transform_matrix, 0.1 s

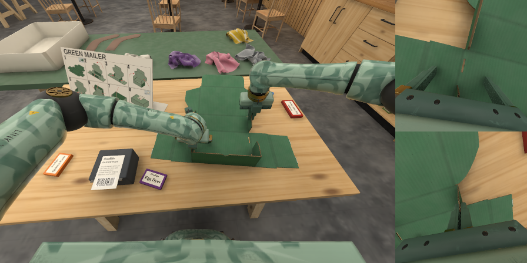R 575 -229 80, 7 -13 -99, -11 -99 12, 3. L 496 12 18, 41 -3 -91, -7 -100 1, 110. Base. Head 0 53. Camera 160 -1 531, 60 0 -80, 0 -100 0
right matrix: 0.991 -0.114 0.066 0.575 -0.105 -0.986 -0.131 -0.229 0.080 0.123 -0.989 0.080; gripper: 0.003
left matrix: 0.910 -0.066 0.409 0.496 -0.058 -0.998 -0.033 0.012 0.410 0.006 -0.912 0.018; gripper: 0.110
base: 0.000 0.000 0.000
head: -0.001 0.932

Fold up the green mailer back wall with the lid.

right matrix: 0.977 -0.181 0.109 0.550 -0.165 -0.976 -0.145 -0.222 0.133 0.124 -0.983 0.079; gripper: 0.005
left matrix: 0.908 -0.045 0.416 0.497 -0.039 -0.999 -0.025 0.014 0.416 0.007 -0.909 0.006
head: -0.003 0.930
